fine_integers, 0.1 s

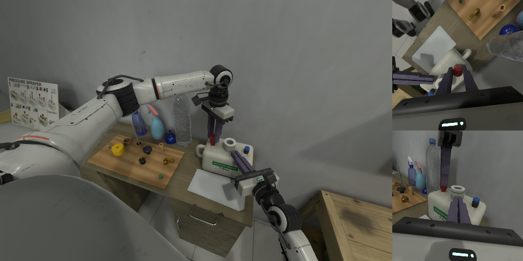R 544 144 144, 63 76 -16, 77 -63 0, 3. L 553 253 173, -1 0 -100, 36 93 0, 29. Base. Head 36 40. Camera 138 49 595, 62 44 -64, 58 -81 0
54439,14414,14372,-18487,-8764,-15751,326,55332,25346,17296,-5680,-30817,-44,2901,0,0,0,6197,6989

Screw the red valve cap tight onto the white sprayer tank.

54401,14334,13309,-18745,-8896,-15505,663,55403,25378,17111,-5650,-30820,-42,4401,1,0,3,6178,6993
